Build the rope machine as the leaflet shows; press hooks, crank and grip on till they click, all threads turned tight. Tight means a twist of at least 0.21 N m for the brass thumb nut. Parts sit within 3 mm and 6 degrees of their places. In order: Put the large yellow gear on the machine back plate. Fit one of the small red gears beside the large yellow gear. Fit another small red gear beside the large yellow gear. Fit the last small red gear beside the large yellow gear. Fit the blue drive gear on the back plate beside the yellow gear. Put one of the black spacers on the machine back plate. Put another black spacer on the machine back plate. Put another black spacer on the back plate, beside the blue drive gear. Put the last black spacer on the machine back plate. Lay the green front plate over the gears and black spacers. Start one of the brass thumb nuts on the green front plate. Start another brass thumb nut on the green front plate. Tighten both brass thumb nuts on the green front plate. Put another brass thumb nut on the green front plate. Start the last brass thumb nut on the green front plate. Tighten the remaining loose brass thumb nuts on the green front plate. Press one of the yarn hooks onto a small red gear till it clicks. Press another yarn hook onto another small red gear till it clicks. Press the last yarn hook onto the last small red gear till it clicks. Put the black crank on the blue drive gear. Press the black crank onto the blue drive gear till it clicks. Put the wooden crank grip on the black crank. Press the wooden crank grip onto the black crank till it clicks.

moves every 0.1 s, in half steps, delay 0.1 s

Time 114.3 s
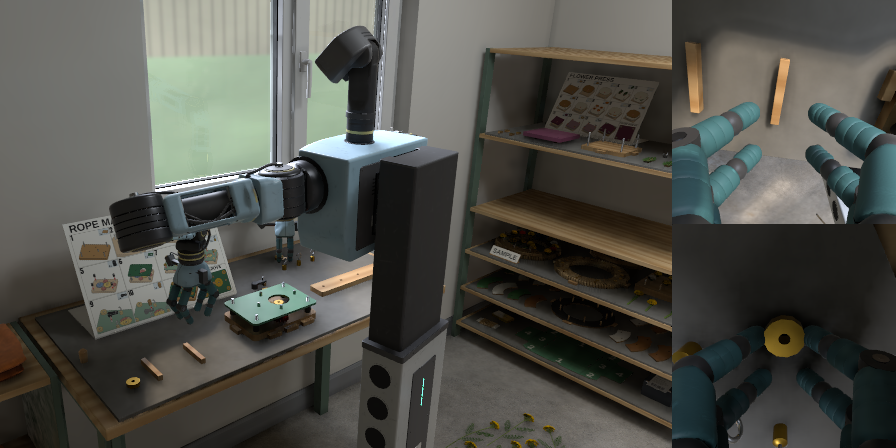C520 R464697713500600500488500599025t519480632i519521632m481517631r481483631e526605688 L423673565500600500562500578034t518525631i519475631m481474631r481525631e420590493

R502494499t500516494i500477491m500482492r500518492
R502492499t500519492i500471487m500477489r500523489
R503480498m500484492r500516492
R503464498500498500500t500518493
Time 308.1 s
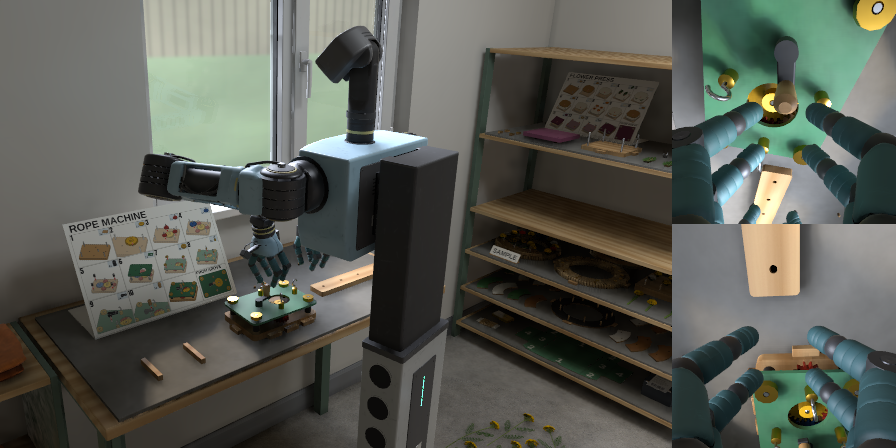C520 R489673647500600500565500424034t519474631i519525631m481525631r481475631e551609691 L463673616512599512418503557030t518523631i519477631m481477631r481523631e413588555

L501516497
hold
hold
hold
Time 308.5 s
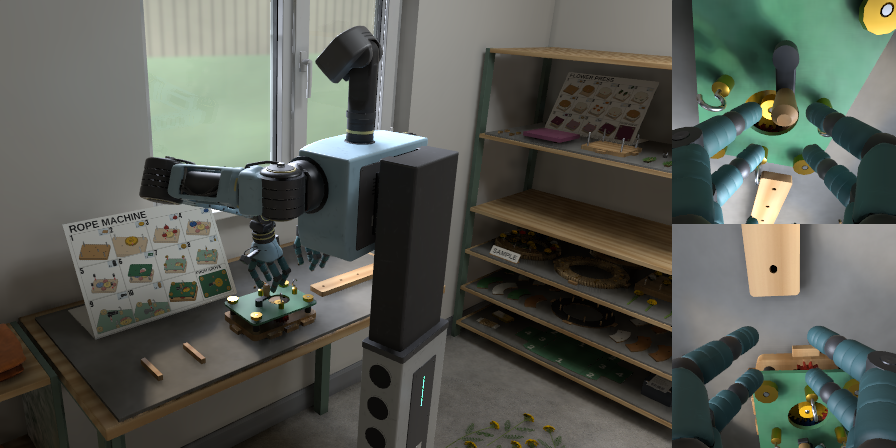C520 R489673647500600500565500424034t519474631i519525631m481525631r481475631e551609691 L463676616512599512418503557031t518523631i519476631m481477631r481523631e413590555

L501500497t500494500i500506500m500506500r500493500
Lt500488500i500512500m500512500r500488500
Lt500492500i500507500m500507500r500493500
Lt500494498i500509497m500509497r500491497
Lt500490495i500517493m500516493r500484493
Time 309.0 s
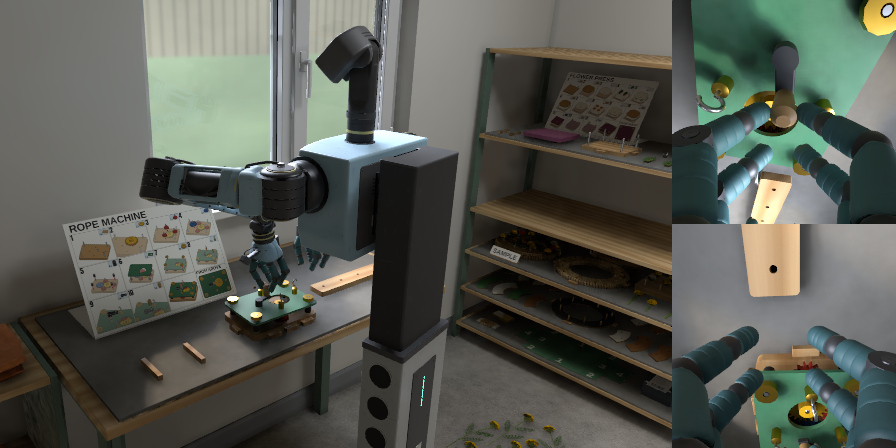C520 R489673647500600500565500424034t519474631i519525631m481525631r481475631e551609691 L463676616512599512418503557016t518515632i519483632m481485631r481515631e413590555

Lt500484492i500525487m500523488r500476488
L502498499i500525488
L502494499t500484493i500525488m500515492
hold
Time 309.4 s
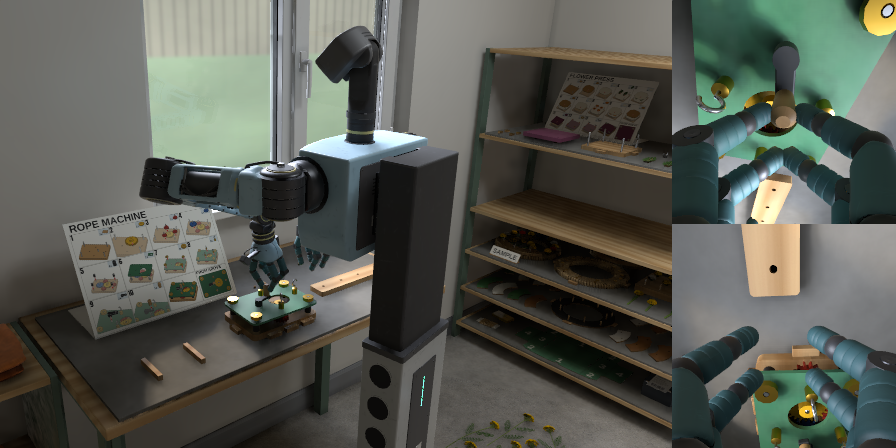C520 R489673647500600500565500424034t519474631i519525631m481525631r481475631e551609691 L463676616512599512418503557012t518514630i519485631m481494627r481505627e413589555

L501494497
hold
hold
hold
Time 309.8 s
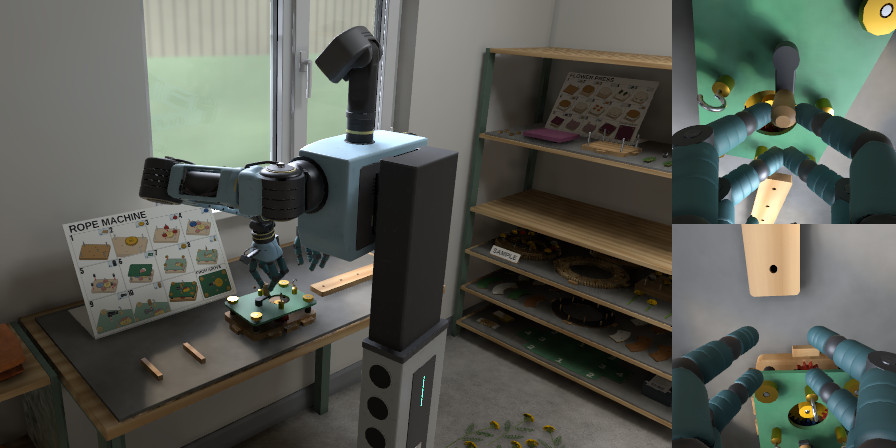C520 R489673647500600500565500424034t519474631i519525631m481525631r481475631e551609691 L463675616512599512418503557012t518514630i519485631m481494627r481505627e413589555

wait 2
R504494509t500488500i500512500m500512500r500487501 L502498499t500492497i500513495m500508496r500492496
R505488523i500513500m500513500 Lt500499500i500499500m500500499r500501500
R511476550 L502500499t500502500i500498500m500498500r500502500
R516466571t500496500 L499498496t500504500i500496500m500496500r500504500
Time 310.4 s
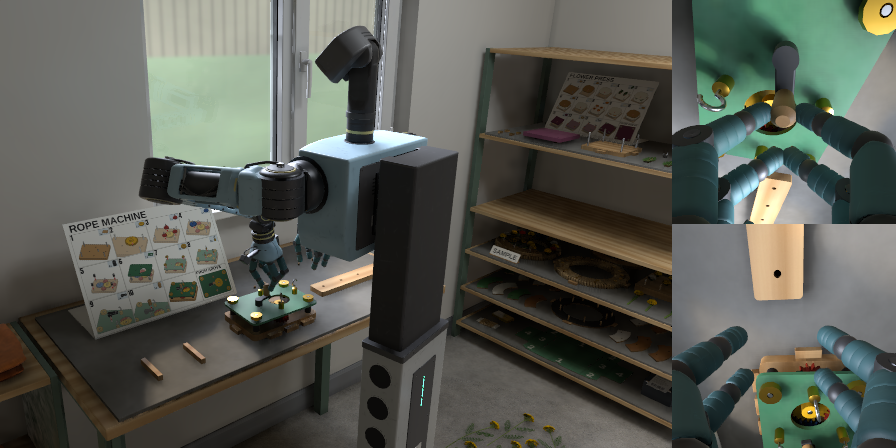C520 R490671651500600500565500424055t519464631i519535631m481536631r481465632e554606691 L463675616512599512418503557016t518515631i519483631m481493627r481507628e413589555

R518460586 L490486485498500501500t500511500i500491500m500488502r500514502
R518460589 L476468468497500502500t500524500i500478500m500474503r500527503
R516468571 L450440442496500505500t500519501i500481500m500475503r500526503
R510476548 L428422416494500506500i500487500m500480502r500519502e481438395
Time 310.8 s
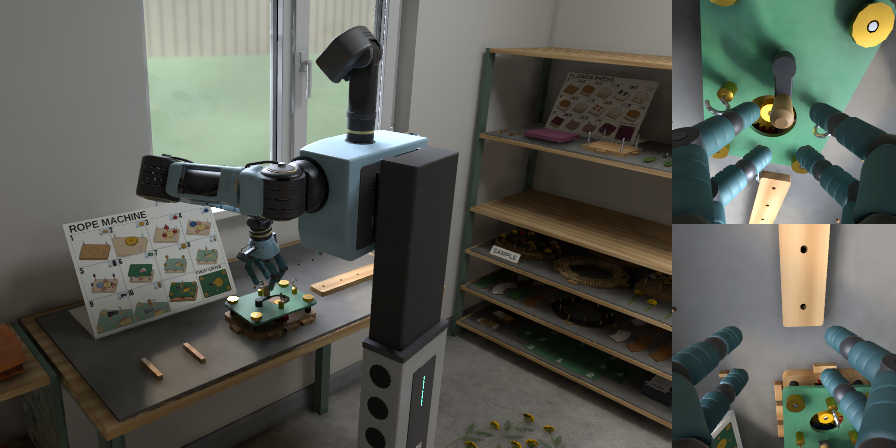C520 R493664666500600500565500424059t519462631i519537631m481538631r481463632e564599691 L459670612511599511418502557051t518535631i519467632m481473630r481527631e411586549

R505486523 L410426396493500507500r500510500
L404446386491500508500t500501500r500505500
L400474384488500508500
L401496386488500508500
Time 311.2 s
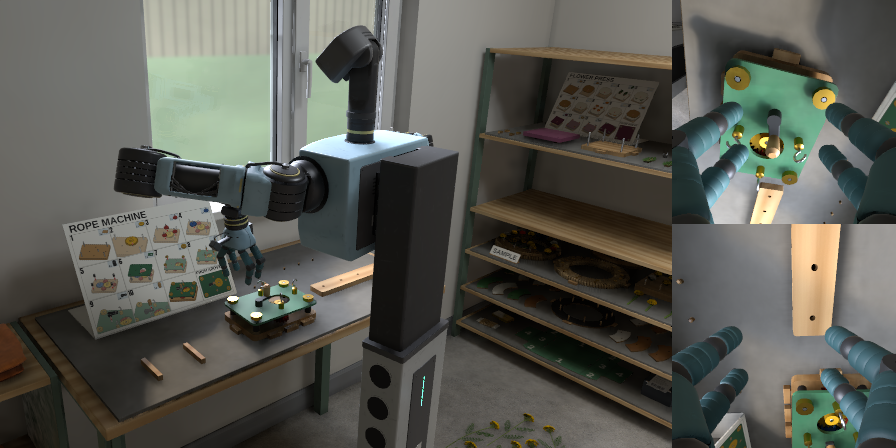C520 R494663669500600500565500424059t519462631i519537631m481538631r481463632e566597691 L442660593506600507418501557059t518538631i519462631m481463631r481537631e409578524

L404510386488500508500m500499500r500501500
L409516395489500509500
L428514413491500508500
L450510439493500507500
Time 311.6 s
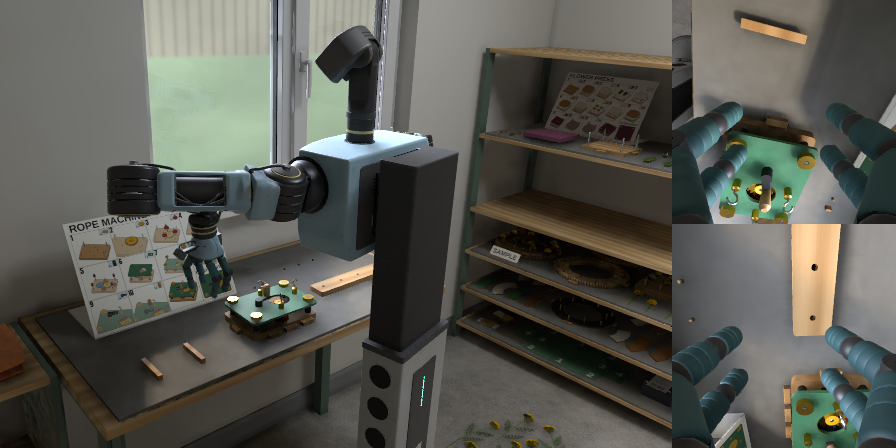C520 R494663669500600500565500424059t519462631i519537631m481538631r481463632e566597691 L425662576502600502418500557060t518538631i519462631m481463631r481537631e415581503

L472506465
hold
hold
hold
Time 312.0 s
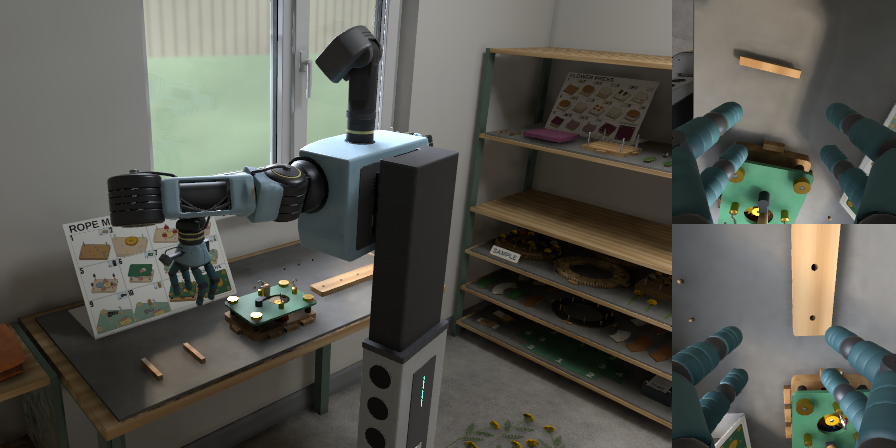C520 R494663669500600500565500424059t519462631i519537631m481538631r481463632e566598691 L422663571500600500418500557060t518538631i519462631m481463631r481537631e417582499

hold
hold
hold
L502498499
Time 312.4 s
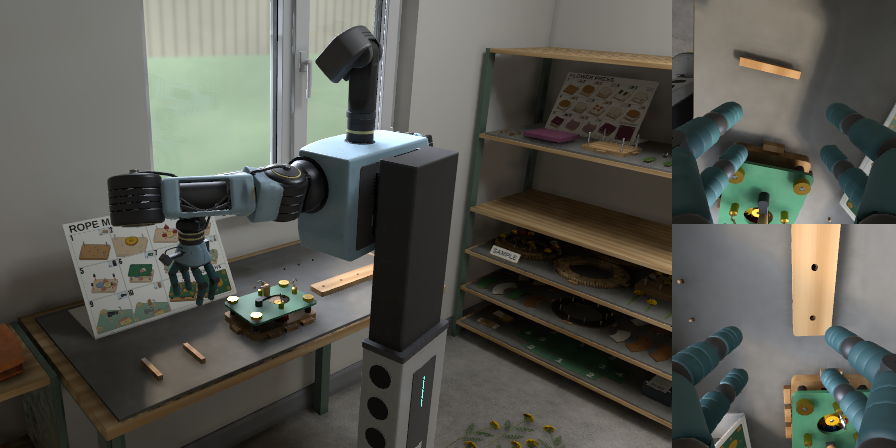C520 R494663669500600500565500424059t519462631i519537631m481538631r481463632e566598691 L422663571500600500418500557060t518538631i519462631m481463631r481537631e417582499

hold
hold
hold
hold
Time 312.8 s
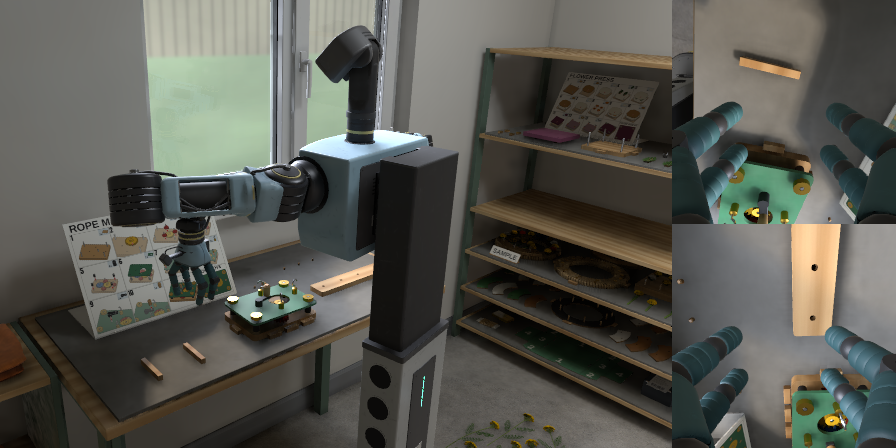C520 R494663669500600500565500424059t519462631i519537631m481538631r481463632e566598691 L422663571500600500418500557060t518538631i519462631m481463631r481537631e417582499

done
